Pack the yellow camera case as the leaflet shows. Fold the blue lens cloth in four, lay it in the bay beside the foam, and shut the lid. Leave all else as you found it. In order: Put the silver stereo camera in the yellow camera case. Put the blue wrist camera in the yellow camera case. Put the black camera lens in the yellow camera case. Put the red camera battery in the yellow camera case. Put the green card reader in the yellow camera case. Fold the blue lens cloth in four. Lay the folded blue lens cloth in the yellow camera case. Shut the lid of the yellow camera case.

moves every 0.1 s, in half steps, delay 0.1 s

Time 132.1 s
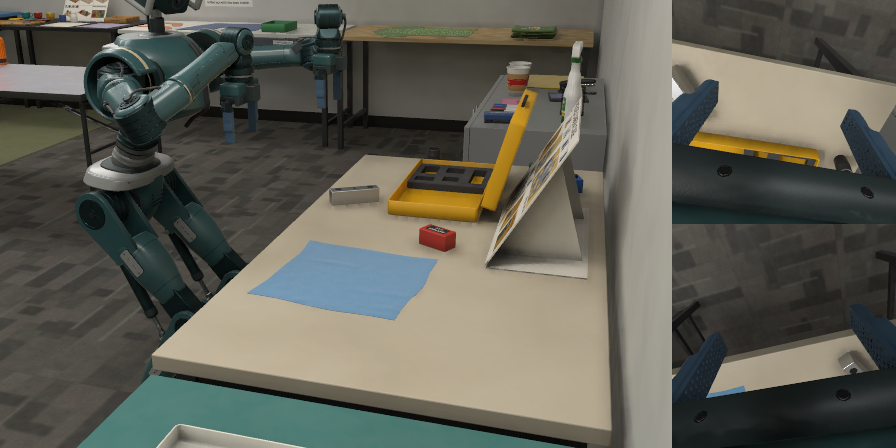C521 R441616680499600500534500594110e397593630 L491607741500600500533500594110e481585808

hold
R497500495500508500500 L499502510500506500500
R493502485501518502500e476484489 L499504524501516502500e498488532
R487502471502534503500e457468480 L497506549503532505500e495474557
R481502458503552505500e437460478 L498508572504548507500e490466575
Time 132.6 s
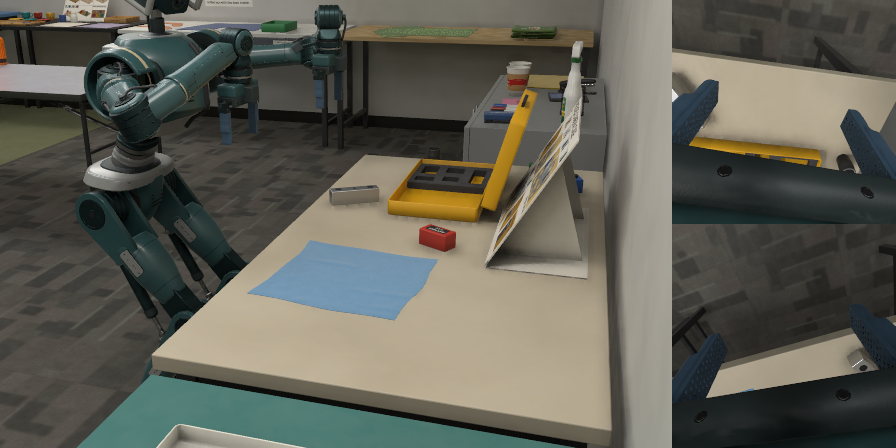C521 R440617678499600501542500591110e395592629 L491608745499600501541500591110e481584811

R476504449506564506500e428470479 L497512589505560508500e482466589
R473504446506570506500e428490483 L495514598506566510500e476468590
R473504446506572506500 L495514602508566509500e470466585
R472504447508572505500 L494514605509566506500e465470583
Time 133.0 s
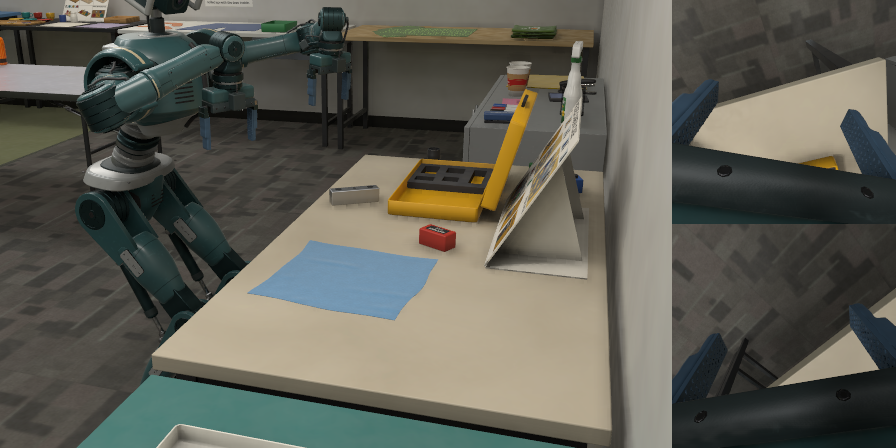C521 R435617667496600506580500560110e380586625 L491611764495600506577500563110e477577829

R470504448507570503500 L493514603510568505500e461476578
R471504450508570502500 L493514603510568505500e461494574
R470506452508572502500 L493514603511568503500e460514572
R470506452507572500500 L493514603510568501500e454520573
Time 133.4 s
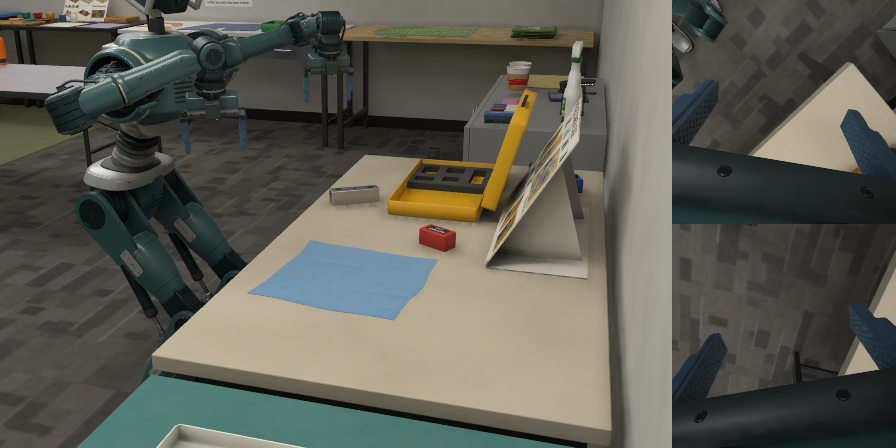C521 R428618656499599514600500510110e364587623 L490614787497599516598500518110e469573847

R469504453509570499500 L493514603512568500500
R469504453508570497500 L493514603513568499500
R468504452508570497500 L494514600512568497500
R466504453507570496500 L494514600510568496500
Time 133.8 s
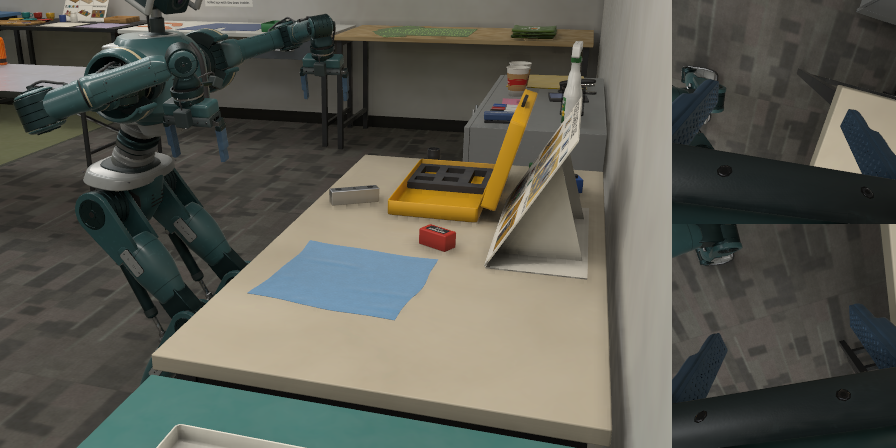C521 R421620645508598517590500457110e348587625 L488617810508597523594500467110e458578864

R465504456507572496500 L491512600508570495500
R465506456506572494500 L491512600509570492500
R463506455504572495500 L491514595509566492500
R461504456504570495500 L489514589507562493500
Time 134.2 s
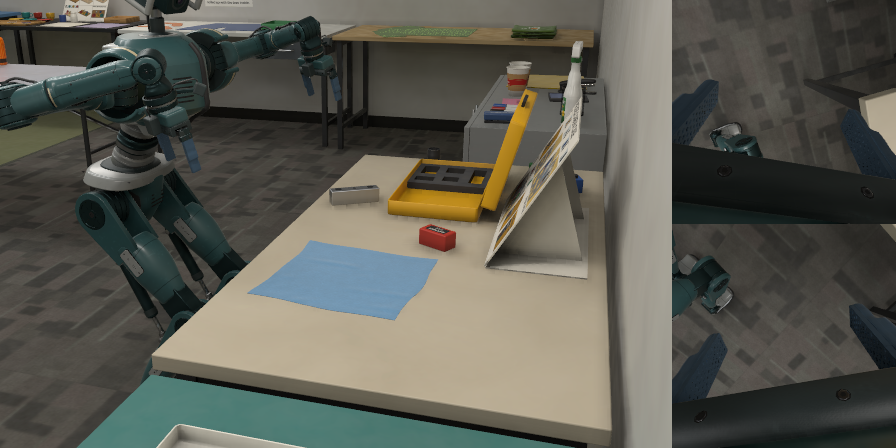C521 R413621635521597514554500416110e331586631 L487620831525595521566499425110e436586879

R461504456503570493500 L492510574506552494500e395540525
R461506456502572492500 L494506551504536495500
R459506457502572492500e446498543 L498504527502520496500
R455504457500570493500e451502542 L500502512501508497500
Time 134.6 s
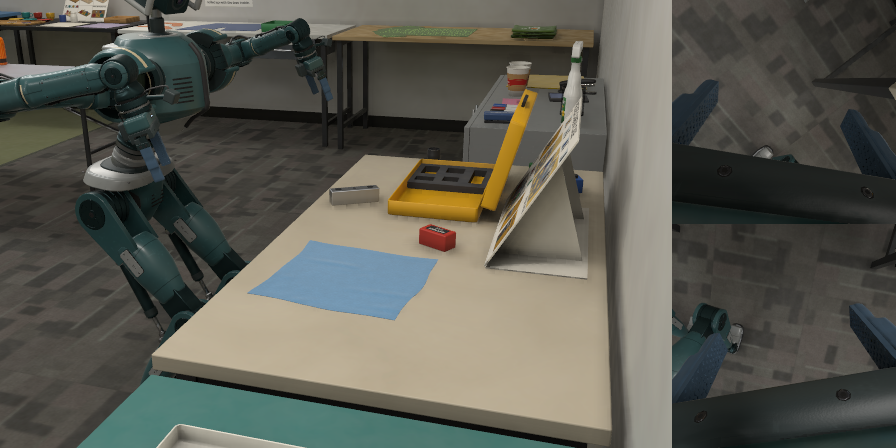C521 R403622625531595499496500400110e315585642 L485622846535593514536500407110e412595886

R455504457499568494500
R455504462497566492500
R462504469499556494500
R472502477498540497500
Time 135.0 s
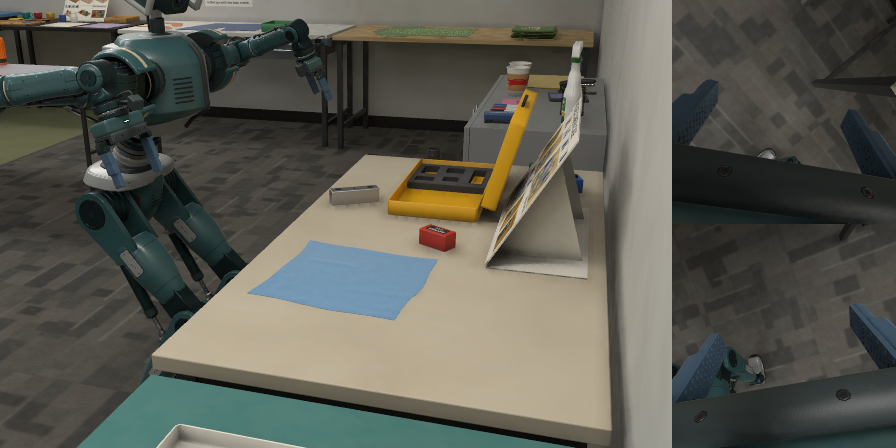C521 R394622617532593483454500411110e308584649 L485623846536593513536500407110e412595886

R484502486499522498500
R492500495500508500500
hold
hold
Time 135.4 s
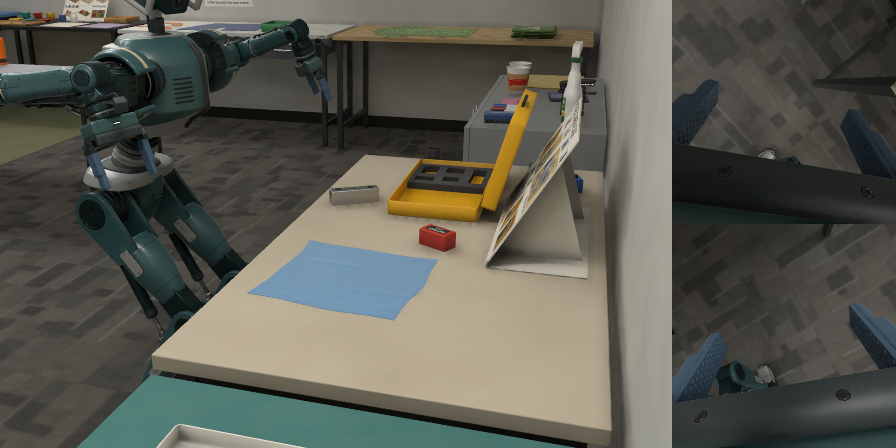C521 R391622615530593478442500419110e305583653 L485623846536593513536500407110e412595886

hold
E510507
E534525
E560544
E575555
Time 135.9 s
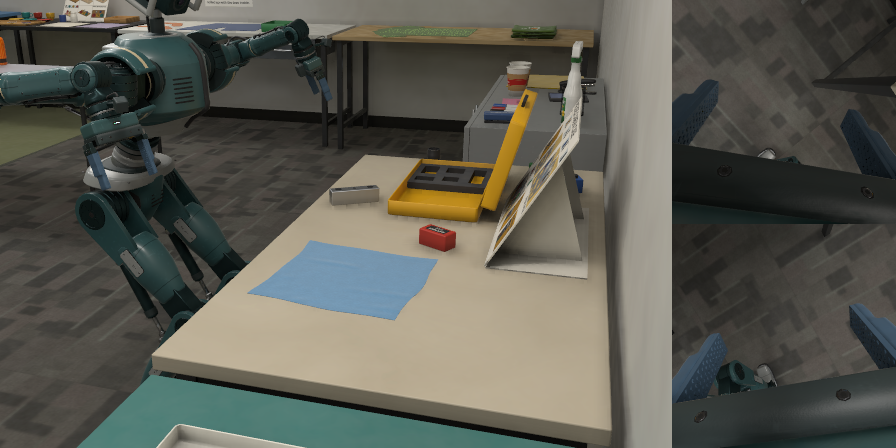C521 R391622615530593478442500419110e305583652 L485623846535593513536500407110e412595886

E566549
hold
hold
hold
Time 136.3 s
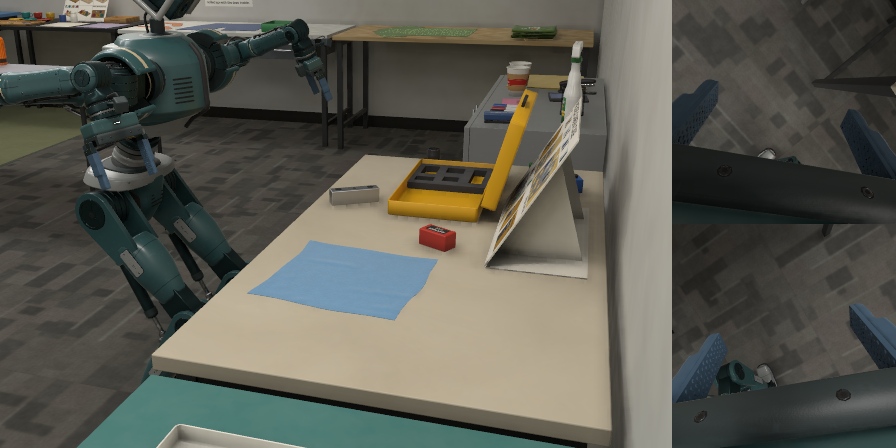C521 R391622615530593478442500419110e305583652 L485623846535593513536500407110e412595886

hold
hold
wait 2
B502500500
B508501498
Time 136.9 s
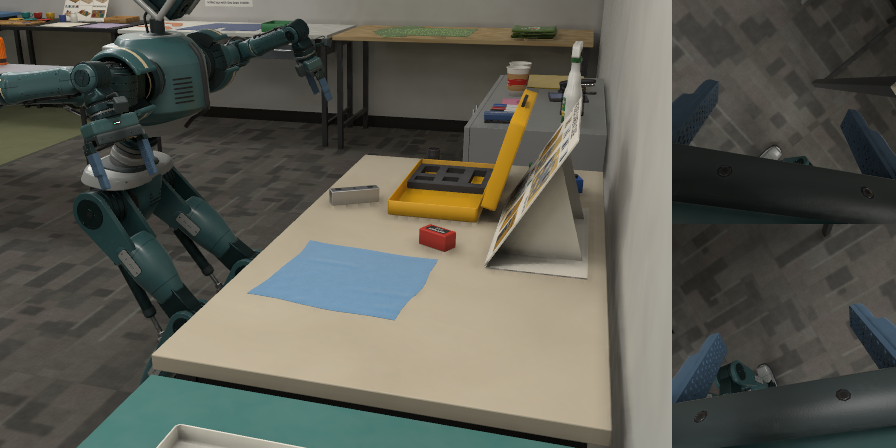C521 R391622615530593478442500419110e305583652 L485623846536593513536500407110e412595886

B519502495
B531503492
R504502499 B542503489
B550504487
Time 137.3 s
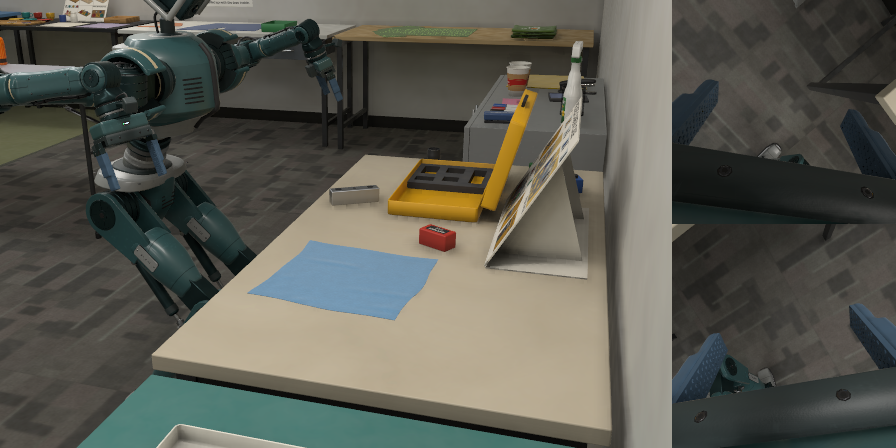C521 R398622613530593478440500420110e311583652 L496622842536592513534500406110e421595884

B556505485
B561505484
B565505483
B566505483
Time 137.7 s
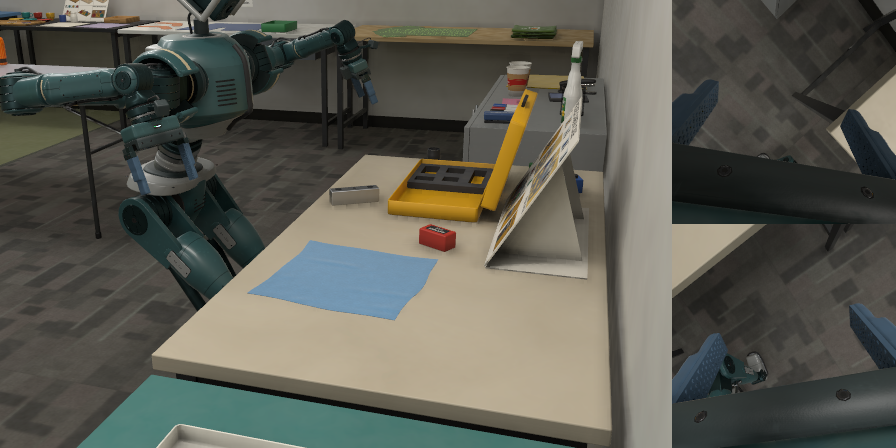C521 R416622605529593476437500422110e330583648 L524623830536593511530500405110e449595875

B564505483
B561505484
B556504485
B549504487
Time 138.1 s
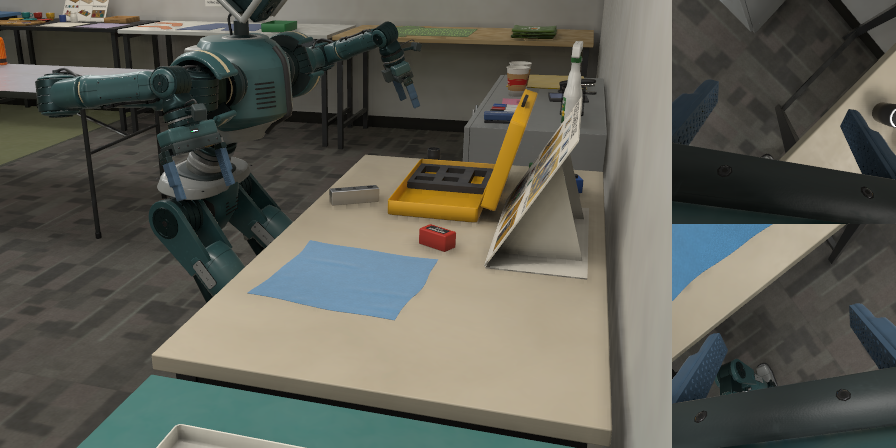C521 R435622595528593475433500426110e351583643 L555623814537593509525500403110e483595864

B540503490
B530503492
B519502495
B508501498
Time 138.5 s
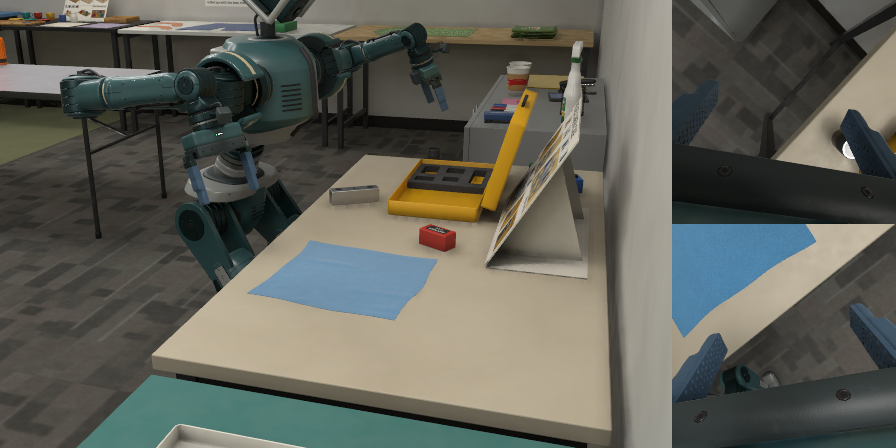C521 R446623589527593474431500428110e365583639 L572623805537593508522500402110e504595855

hold
hold
hold
hold
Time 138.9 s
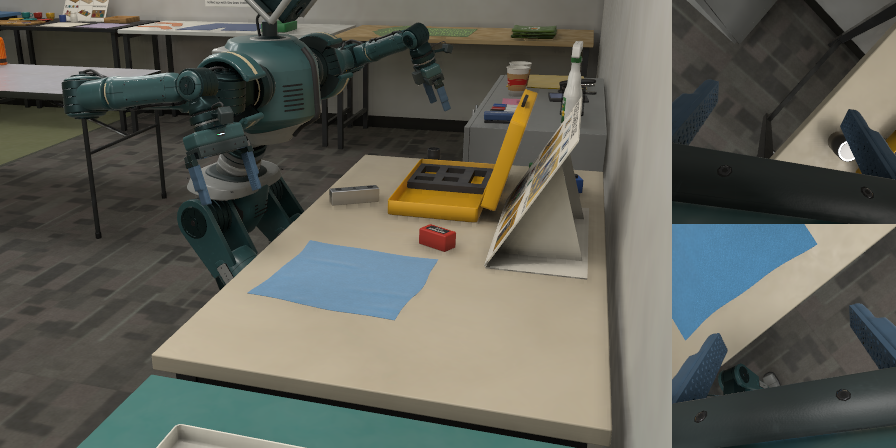C521 R446622589527593474431500428110e367583639 L573622804537593508522500402110e506595854

hold
hold
L494500485499500503460
L487498464498498507460
L479496437498496511460
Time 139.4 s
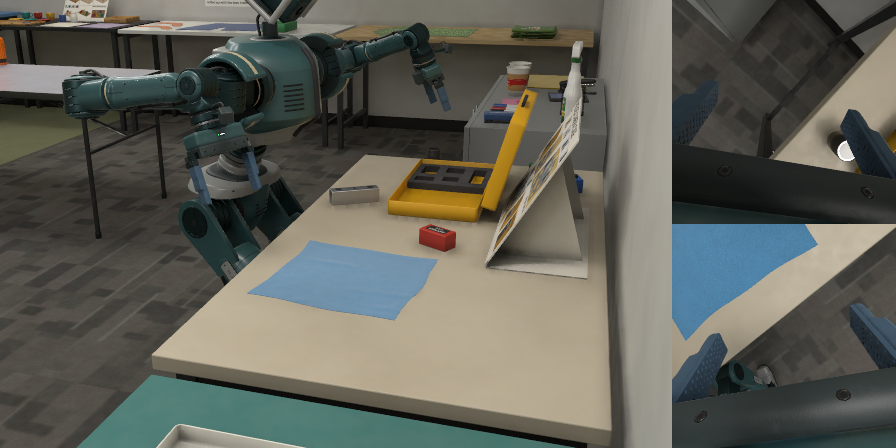C521 R447622589527593474431500428110e367583639 L572623803536593508522499402110e507595854

L473496416497496514460
L466498404497496516465
L462498399496496517500
L460500398496498517500
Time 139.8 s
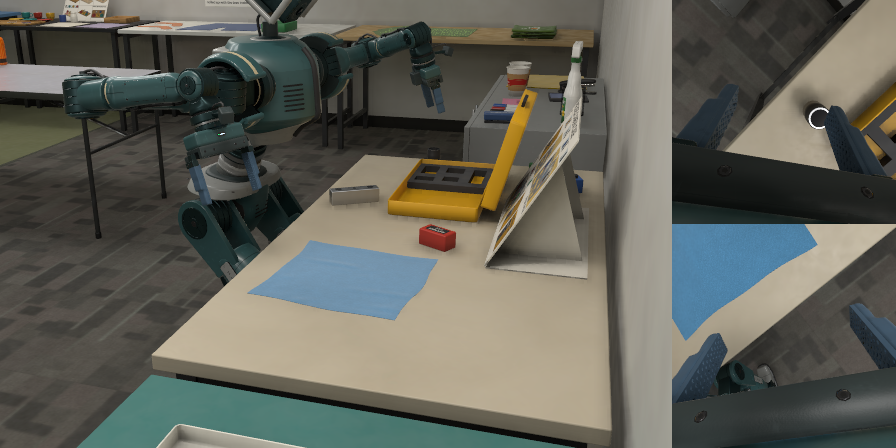C521 R447622589527593474431500428110e367583639 L567622786527596507525500403073e522589849

L457504396494498517500
L453510398494498517500e575464433
L450514401496500517500e570468431
L445520405495500515500e565478422
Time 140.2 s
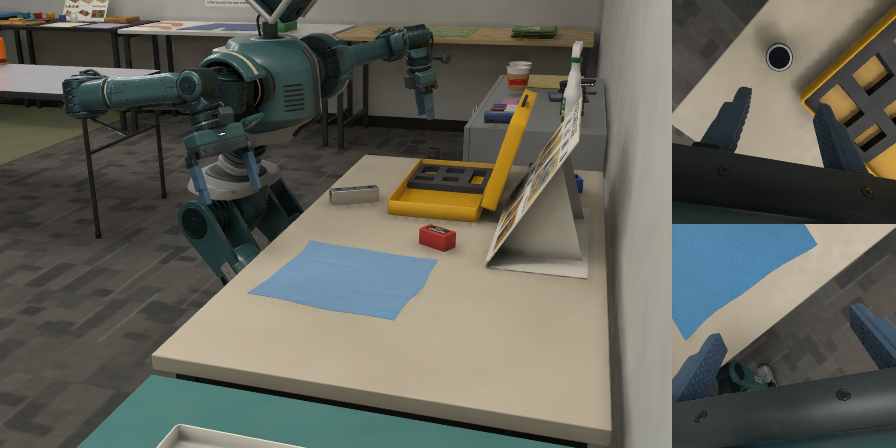C521 R447622589527593474431500428110e367583639 L557623764515599504526500404056e540582835

L442526408495500515500e559484418
L441526411496502512500e555486413
L439526412495502510500e550492405
L437524412496502508500e545492398
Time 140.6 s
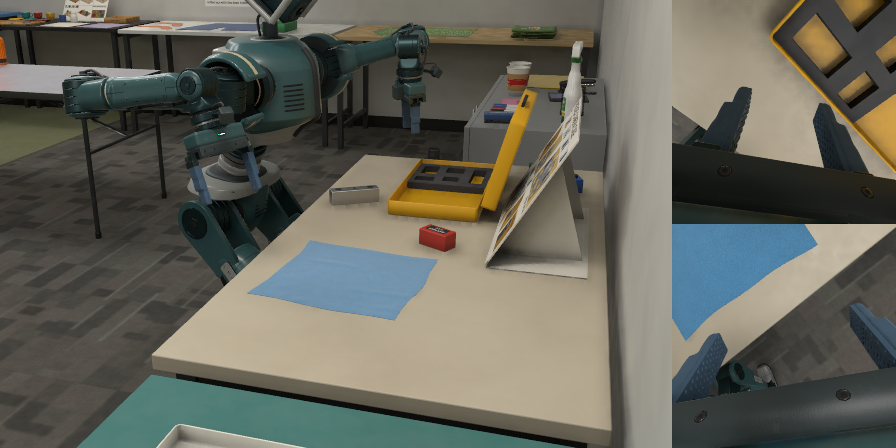C521 R447622589527593474431500428110e367583639 L543628741504600502525501403056e556577812

L436522413496502508500e537490392
L435518411
L436516413497502503500
L436512413
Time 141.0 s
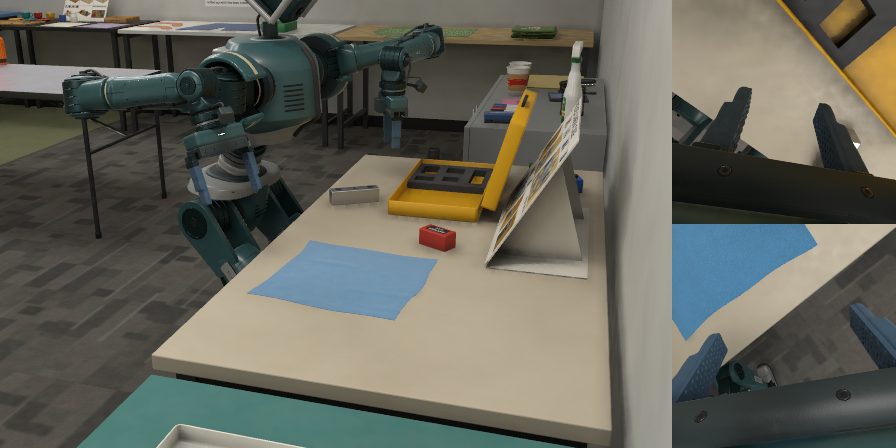C521 R447622589527593474431500428110e367583639 L530633725500600501525501403056e562576793

L436510413498502501500
L436510413e486492377
L436512413e474492379
L438514419499502498500
